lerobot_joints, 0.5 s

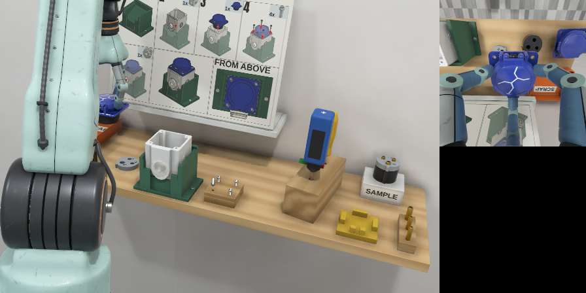R joints -25 14 94 -5 63 -34, 427 197 168, -1 -1 -100, 49 87 -1, 64, tips 0 -40 146, 36 21 146, -33 20 146. Torso joints 205. Base. Camera -482 -350 591, 85 26 -46, 32 -95 6
{"j1.pos": -25.1, "j2.pos": 14.1, "j3.pos": 94.3, "j4.pos": -5.0, "j5.pos": 63.1, "j6.pos": -33.6, "grip.pos": 45, "thumb_x.pos": 0.0, "thumb_y.pos": -39.5, "thumb_z.pos": 145.8, "index_x.pos": 35.6, "index_y.pos": 21.2, "index_z.pos": 146.0, "middle_x.pos": -33.1, "middle_y.pos": 19.7, "middle_z.pos": 145.7, "t1.pos": 205.0, "forward.pos": 0.0, "left.pos": 0.0, "turn_left.pos": 0.0}

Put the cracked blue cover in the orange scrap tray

{"j1.pos": -32.9, "j2.pos": 28.3, "j3.pos": 77.8, "j4.pos": -5.9, "j5.pos": 65.6, "j6.pos": -25.3, "grip.pos": 34, "thumb_x.pos": 0.0, "thumb_y.pos": -14.5, "thumb_z.pos": 137.4, "index_x.pos": 5.5, "index_y.pos": -0.2, "index_z.pos": 132.5, "middle_x.pos": -4.9, "middle_y.pos": 3.0, "middle_z.pos": 133.7, "t1.pos": 205.0, "forward.pos": -0.1, "left.pos": 0.1, "turn_left.pos": 0.0}
